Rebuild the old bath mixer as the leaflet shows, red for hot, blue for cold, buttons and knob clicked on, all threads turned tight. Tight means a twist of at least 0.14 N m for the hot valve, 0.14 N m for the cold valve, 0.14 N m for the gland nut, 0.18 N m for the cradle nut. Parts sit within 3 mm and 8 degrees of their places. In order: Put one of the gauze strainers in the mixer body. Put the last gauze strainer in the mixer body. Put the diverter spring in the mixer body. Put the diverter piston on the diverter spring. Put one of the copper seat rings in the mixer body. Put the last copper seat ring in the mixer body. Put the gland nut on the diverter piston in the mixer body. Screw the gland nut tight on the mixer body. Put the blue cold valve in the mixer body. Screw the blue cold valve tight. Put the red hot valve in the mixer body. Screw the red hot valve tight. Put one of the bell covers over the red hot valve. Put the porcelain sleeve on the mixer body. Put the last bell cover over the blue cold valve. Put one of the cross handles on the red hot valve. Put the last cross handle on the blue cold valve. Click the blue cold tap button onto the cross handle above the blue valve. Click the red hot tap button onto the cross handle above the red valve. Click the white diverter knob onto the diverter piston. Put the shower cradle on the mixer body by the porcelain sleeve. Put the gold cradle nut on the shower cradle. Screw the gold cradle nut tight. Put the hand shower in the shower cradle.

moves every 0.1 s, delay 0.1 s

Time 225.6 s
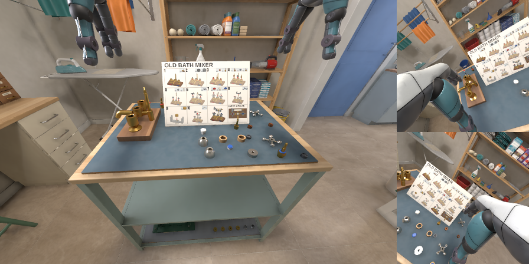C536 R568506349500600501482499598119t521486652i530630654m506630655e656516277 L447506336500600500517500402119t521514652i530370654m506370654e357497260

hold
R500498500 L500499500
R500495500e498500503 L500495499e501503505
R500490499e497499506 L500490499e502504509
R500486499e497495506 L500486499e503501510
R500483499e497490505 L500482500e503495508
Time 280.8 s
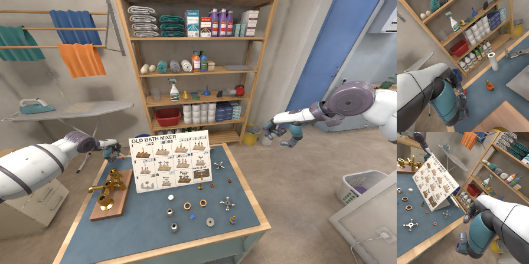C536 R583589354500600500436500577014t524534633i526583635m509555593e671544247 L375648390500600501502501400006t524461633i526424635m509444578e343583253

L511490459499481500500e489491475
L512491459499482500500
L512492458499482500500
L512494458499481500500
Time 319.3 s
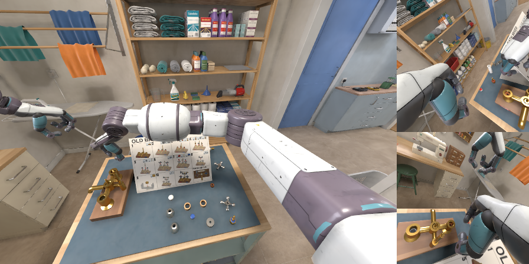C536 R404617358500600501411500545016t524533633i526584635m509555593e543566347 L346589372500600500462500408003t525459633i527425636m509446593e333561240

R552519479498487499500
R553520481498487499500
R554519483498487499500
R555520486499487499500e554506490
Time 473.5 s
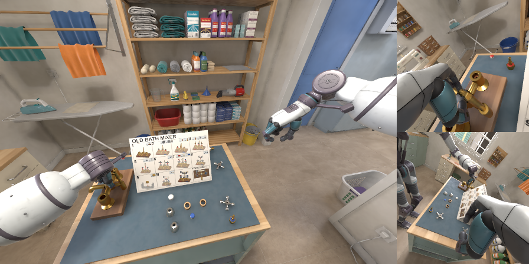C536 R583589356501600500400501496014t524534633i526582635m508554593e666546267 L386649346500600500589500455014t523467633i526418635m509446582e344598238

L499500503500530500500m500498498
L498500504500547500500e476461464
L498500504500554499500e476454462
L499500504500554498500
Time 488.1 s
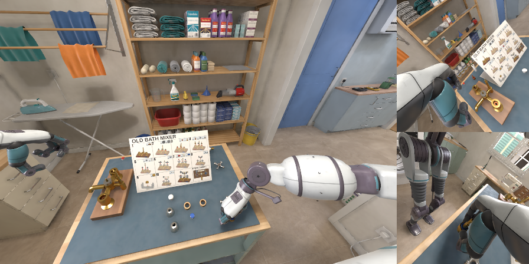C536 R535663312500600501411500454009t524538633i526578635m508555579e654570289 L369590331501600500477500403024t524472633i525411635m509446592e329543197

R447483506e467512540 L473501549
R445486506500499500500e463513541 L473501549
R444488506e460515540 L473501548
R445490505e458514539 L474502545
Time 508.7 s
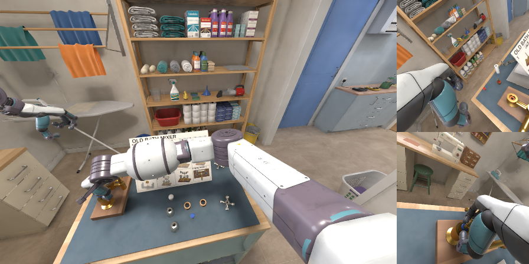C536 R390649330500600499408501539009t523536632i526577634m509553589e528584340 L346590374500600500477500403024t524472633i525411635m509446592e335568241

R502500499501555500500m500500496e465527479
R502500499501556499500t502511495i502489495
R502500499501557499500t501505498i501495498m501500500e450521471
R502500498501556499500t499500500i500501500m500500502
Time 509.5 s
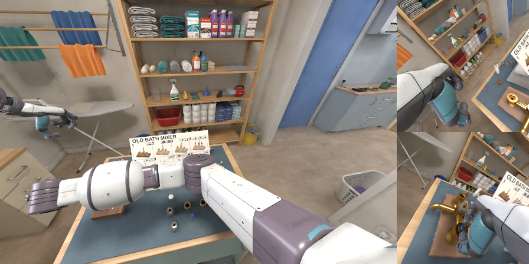C536 R391649329499600500513500599011t523535633i526578635m509554586e502599324 L346590374500600500477501403024t524472633i525411635m509446592e335568241

R500500502501449500500t500494502i499507500m500500502
R500498502500444501500t501495501i499507500m500500504e549476531
R500499500499444501500t501497500i499504500m500500505
R498498501499444501500t501501499i500501500m500501504e541476522
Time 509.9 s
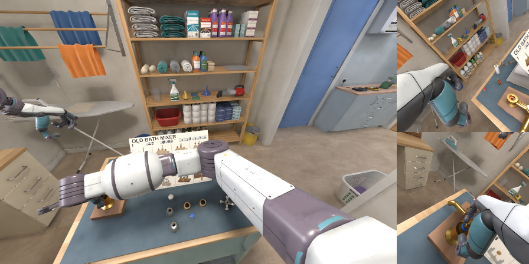C536 R391649330501600501447499585020t523529634i525585635m509553589e515591333 L346590374500600500477500403024t524472633i525411635m509446592e334568241

R498499500499448501500t500502499m500501503
R498498501498452502500i500499500
R498499500498458502500t500504500i500496500
R499499501498464502500t500507500i501492500e505480508
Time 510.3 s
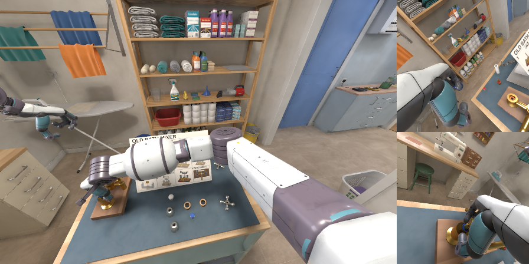C536 R390649330501600501405501531019t524531633i525585635m509554592e527582341 L346590374500600500477500403024t524472633i525411635m509446592e335568241

R498498500499474501500t500510500i500495500
R499498501499486501500t500504500i501495500
R499499500499503501500t500500498i501497498
R500500500499519501500t501505496i502492496m500500496
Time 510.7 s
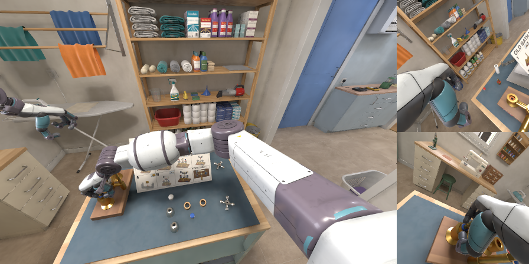C536 R390649330500600501400500501012t524535634i526580636m509554592e528576343 L346590374500600500477500403024t524472633i525411635m509446592e335568241

R500500500499531500500t501511494i502487493
R501499500499537500500m500500496
R501499499500543500500t501513495i502486494m500500496e487520490
R502499499501549500500m500500496
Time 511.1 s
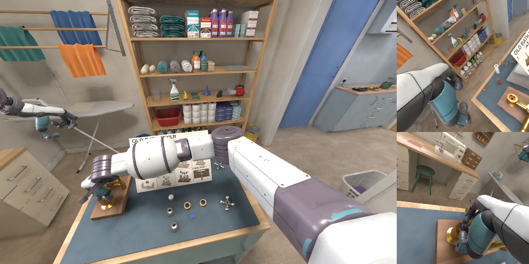C536 R390649330500600499410500544011t525535632i526578635m509555588e528581341 L346590374500600500477500403024t524472633i525411635m509446592e335568241

R502499499501553499500m500500496e467521482
R501499498500555499500m500500496
R501499498500556499500e451520473
R501499498501557499500m500500496
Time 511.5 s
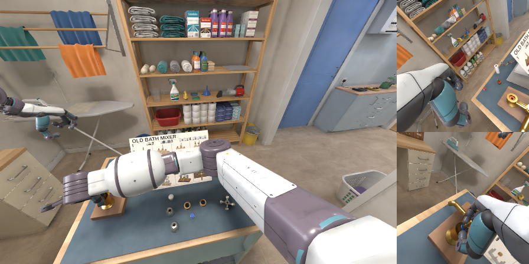C536 R391649330499600499463501593010t525536633i526578636m509555583e517591334 L346590374500600500477500403024t524472633i525411635m509446592e335568241

R501499498501546498500e456514472
R500499498501527498500
R500500499501510498500m500501498
hold
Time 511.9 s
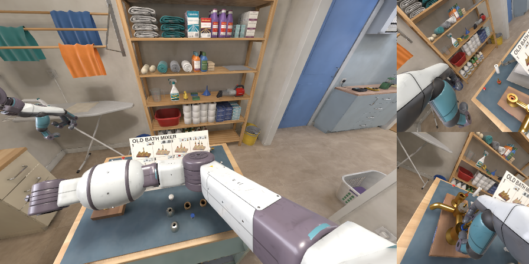C536 R392649329499600500516500599010t525536633i526578636m509555580e502597325 L346590374500600500477500403024t524472633i525411635m509446592e335568241

hold
R500499500500500500500
hold
Rt500509497i502490495
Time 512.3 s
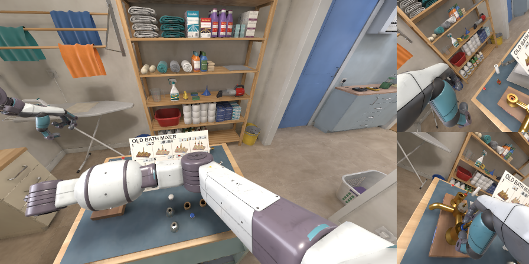C536 R391649329500600500516500599011t525536633i526578636m509556578e500597324 L346590374500600500477500403024t524472633i525411635m509446592e335568241

R500500500500499500500t500503499i501496499
R500500500500498500500t500499500i500501500
R500500501500498500500
R500500501500494500500t500499500
R500500501500477500500t500499500i500501500
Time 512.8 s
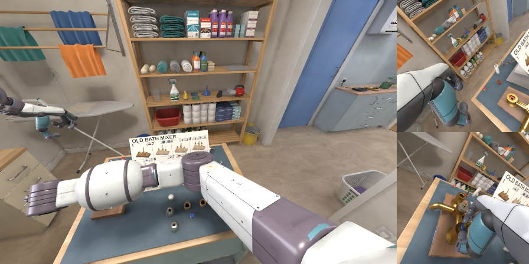C536 R391649329500600500514500599012t525535633i526579636m509556578e500597324 L346590374500600500477500403024t524472633i525411635m509446592e335568241

R499500502500459500500t500496500i499503499e537483527
R500500502500448500500t500495500i499505500
R500499502499445501500t500497500i499505500m500499504e547477529
R500500501499445501500t499500500i500503500m500498508
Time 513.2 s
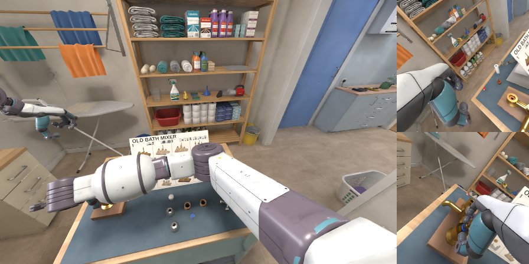C536 R391649330501600501467499595017t525531633i526582636m509556578e512591332 L346590374500600500477500403024t524472633i525411635m509446592e335568241

R499499501499446502500t499502500m500499510e539476520
R498499500498450502500m500499509
R498498501498455502500i500498499m500501507
R498500501498462502500t500504500i500495500
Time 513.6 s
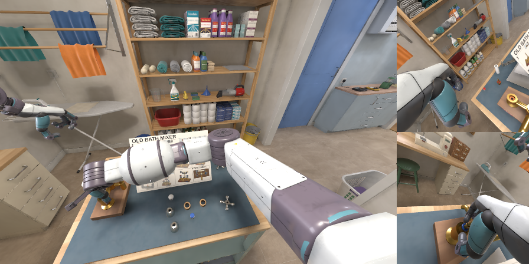C536 R390649330501600502412500547018t524531633i526585636m509554589e526581340 L346590374500600501477501403024t524472633i525411635m509446592e335568241

R499500501499467501500t500507500
R499499500499477501500t500509500i501495500
Rt500500501i501495500e499494502
R499500500498507501500t500499499i501497499
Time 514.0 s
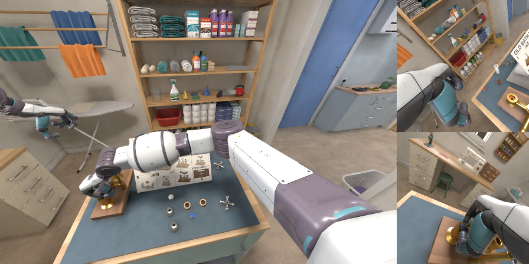C536 R390649330500600502400500503011t524536634i526580636m509555593e527575343 L346590374500600500477500403024t524472633i525411635m509446592e335568241

R500500500499522500500t500504497i501493497m500500497
R501501500499533500500t501510495i502490495m500499496
R501499500500538500500t502512495i502489494
R502499500500544500500m500500496e486521490
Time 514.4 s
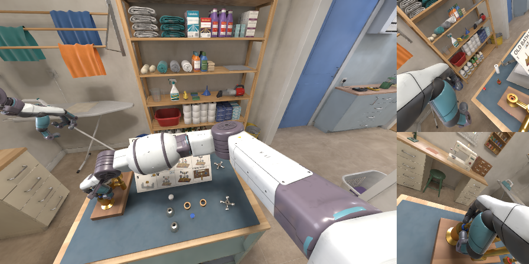C536 R390649330500600500404500526009t524536633i527577635m509555590e528578342 L346590374500600500477500403024t524472633i525411635m509446592e335568241

R502499500500550500500t502513495i502487494m500500496
R502499500501554500500m500500496e465521482
R502500499501556499500t501512495i501488495m500500497
R501500499501557499500t500505498i500495498m500501500e450520472
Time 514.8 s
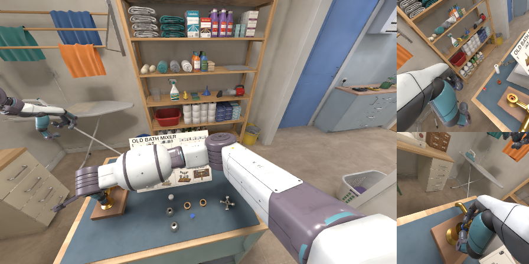C536 R391649330499600499441501580008t525537633i527577635m509554585e520587337 L346590374500600500477500403024t524472633i525411635m509446592e335568241

R502500499501557498500t500500499i500501500m500500502
R502500499501543498500
R501500499501522498500t500499500i500502500
R501500501501493499500e503493505
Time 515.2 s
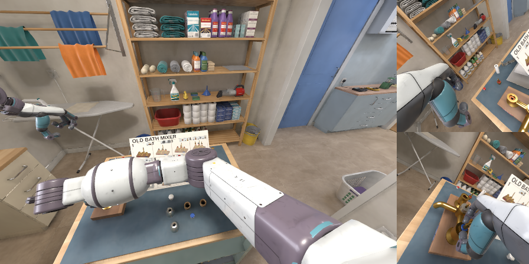C536 R391649329499600499509501600010t524536633i527578635m509554586e503596326 L346590374500600500477500403024t524472633i525411635m509446592e335568241

R500500502501466499500t501497500i500502499
R500500503501450500500t501494501i500504499e543477531
R500500502500444501500
R500499501500444501500t500497500e547478527
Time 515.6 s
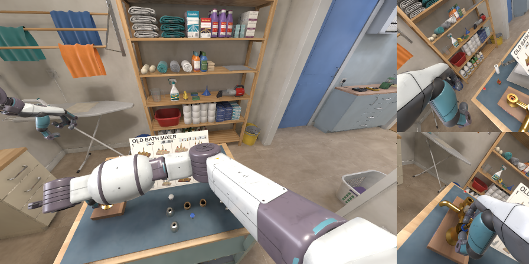C536 R391649330501600500485500599013t525534633i527580635m509554586e510591332 L346590374500600500477501403024t524472633i525411635m509446592e335568241

R499499500499444501500t500500499i500502500m500500502
R498499500499447501500t499502500i499502501m500500504e532476517
R498499500498452502500t499500500i499501501m500500506
R498498501498458502500t500503501i500497501
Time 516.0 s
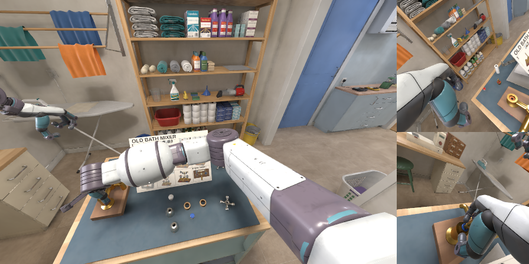C536 R390650330502600502415501553018t525530633i526584635m509554588e524581340 L346590374500600500477500403024t524472633i525411635m509446592e335568241

R499499501498464502500t500506500i500495500
R498499501498474501500t500510500i500495500e501486504
R499499500499485501500t500509500i501495500
R499500499499501501500t500500499i501497499
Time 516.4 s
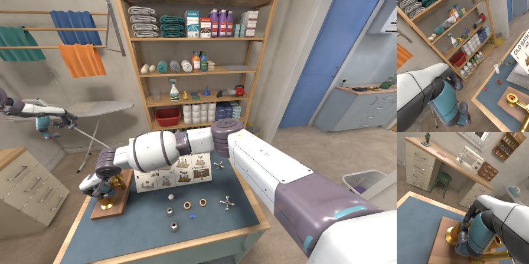C536 R390649330500600501400500505013t525534634i526580635m509554593e527574343 L346590374500600500477500403024t524472633i525411635m509446592e335568241

R500500500499517500500t500505496i501493496m500500497
R500501500499530500500t501510494i502488493m500499496e502526493
R501500500499538500500t501512495i502487494e499538489
R502500500500545500500t501513495i502487495m500500496
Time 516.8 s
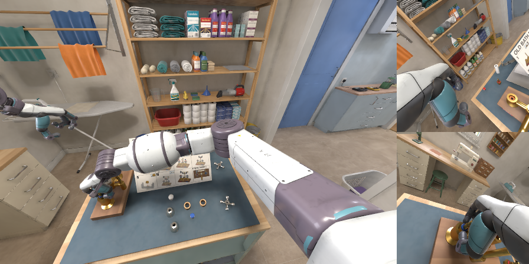C536 R390649330500600500402500522011t524535633i526579635m509554590e528577342 L346590374500600500477500403024t524472633i525411635m509446592e335568241

R501499500501550500500m500500496
R501499499501554500500m500500496e467523481
R502500499501556499500t502513495m500500496
R502500499501557499500e452518473
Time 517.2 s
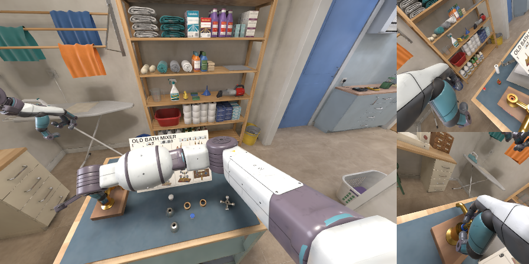C536 R391649330499600499438500578010t524535633i526578635m509554586e521590336 L346590374500600500477500403024t524472633i525411635m509446592e335568241

R502500499501557499500m500500496e448512471
R501500499501546498500
R501500499501527498500m500501497
R501500500501511498500
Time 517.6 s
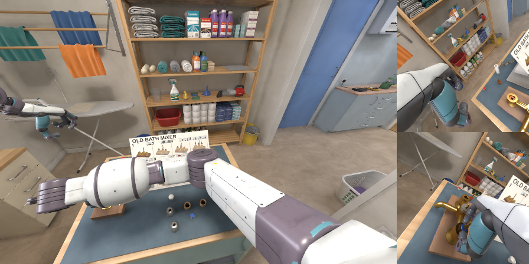C536 R391649330498600499507501600010t524535633i526578635m509554581e504597326 L346590374500600500477500403024t524472633i525411635m509446592e335568241

R501500500501503499500
Rm500501499
hold
hold
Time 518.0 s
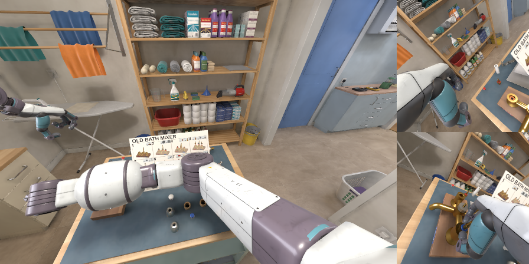C536 R391649329500600500516500599011t524535633i526578635m509555580e500598324 L346590374500600500477500403024t524472633i525411635m509446592e335568241

R501500500500499500500t501507497i501493497
R501501500500498500500t500500501i500499500
R501501500500498500500t500499500i500501500
R501501501500494500500t500499500
R500501501500477500500t500499499i500500499e521489517
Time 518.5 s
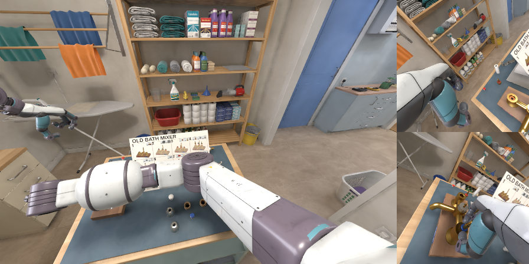C536 R391649329500600500514500599013t524534634i526579636m509556579e500597324 L346590374500600500477500403024t524472633i525411635m509446592e335568241

R499500502500459500500t500498500i500501500
R500500502500448501500t500495501i500503500e546478532
R500500502499445501500t500496500
R500499501499445501500t499499500i499504500m500499505e545478525
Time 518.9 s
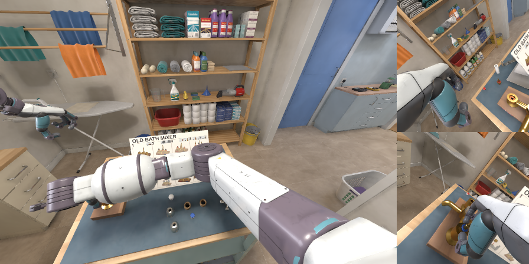C536 R391649330501600501468499595016t525532633i526581635m509556579e512591332 L346590374500600500477501403024t524472633i525411635m509446592e335568241

R499498501499446501500m500500507
R498498500499450502500t500502500m500500507e529476516
R498500500498455502500i500498500m499500510
R498499500498461502500t500505500i500495500
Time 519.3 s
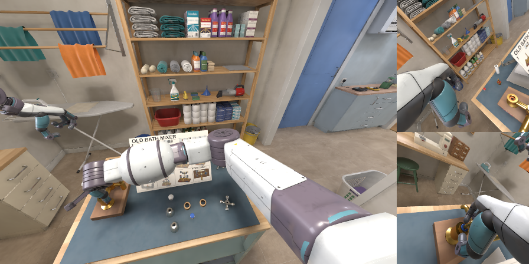C536 R390649330502600502412500548019t524531633i525585635m509555585e525582340 L346590374500600500477500403024t524472633i525411635m509446592e335568241

R499499501498467501500t500508500i501495500
R499499500498477501500t500510500i501495500
Ri501495500
R499500500499506501500t500496499i500499500
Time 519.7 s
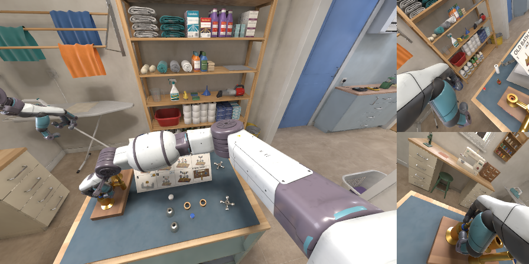C536 R390649330501600501400501504010t524536634i526580635m508555593e527575343 L346590374500600500477500403024t524472633i525411635m509446592e335568241

R500500500499521500500t500500497i500496498m500500499
R500501500499533500500t500506495i501491495m501499496e502530491
R501500500500541500500t501512495i502488494
R502501500500547500500m500500496
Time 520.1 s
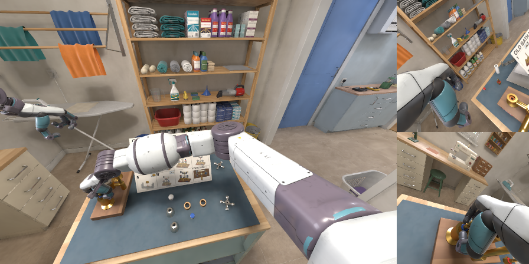C536 R390649330500600500403500526010t524536632i526577635m508554591e528579342 L346590374500600500477500403024t524472633i525411635m509446592e335568241

R502500499501551500500t501512496i502487494m500500496
R502501499501554500500t501512496m500500496e465525479
R502501499501556499500t500510496i502488495
R501501499500556499500t500504498i501495498m500500501e450520471
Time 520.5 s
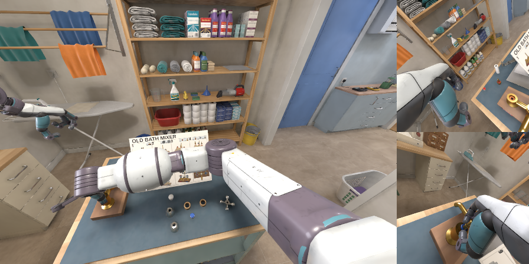C536 R391649330499600499443500582008t525537632i526577635m509554586e520593335 L346590374500600500477500403024t524472633i525411635m509446592e335568241

R501501498500555498500t500500499i500501500m500500503
R501501498501540498500t500499500e460509475
R501501499501520498500i500502500e478498490
R501500501501490499500t500498500
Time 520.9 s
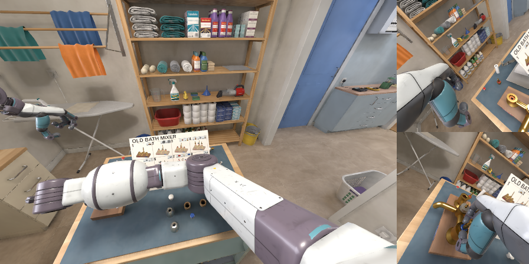C536 R391649329499600499510501600009t525536632i526578635m509554588e503600324 L346590374500600500477500403024t524472633i525411635m509446592e335568241

R500501502501464499500t500497500i499503499e529482524
R500500503501449500500t500496500i499504499
R500498502500445500500e548476530
R500500500499444501500t500498500
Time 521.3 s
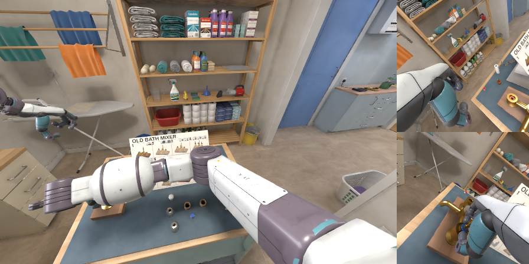C536 R391649330500600501474499597014t525533632i526581634m509554588e510594331 L346590374500600501477501403024t524472633i525411635m509446592e335568241

R498499501499444501500i500501500e541476523
R498499500499447502500t500500501i500501501m500500503
R498498500498452502500t499500501m500500505
R498499500498459502500t499503501i500497501e512478510
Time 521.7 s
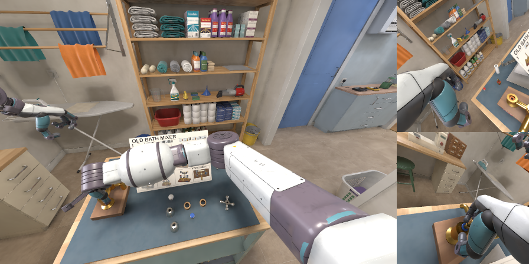C536 R390649330502600502414500552017t525531633i526583635m509554589e525584339 L346590374500600500477500403024t524472633i525411635m509446592e335568241

R498499501498464502500t499507500i500495500
R498498501499474501500t500510500
R499499500499486501500t500499500i501495500
R499499500499503501500t500501499i500497499m500500499
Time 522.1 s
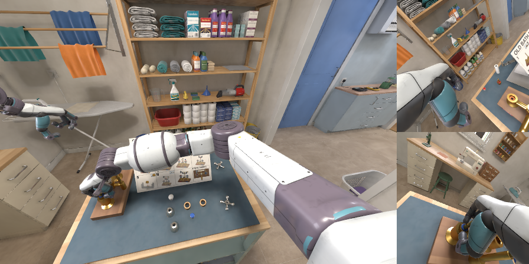C536 R390649330500600501400500504012t524535634i526580635m509554593e528576343 L346590374500600500477500403024t524472633i525411635m509446592e335568241

R500500500498519500500t501506496i502492496m500500497
R501500500499531500500t501513495i502488494m500499496
R501500499500538500500t501513495m500500496
R501500499500544500500t502513495i502488495m500500496e488521490
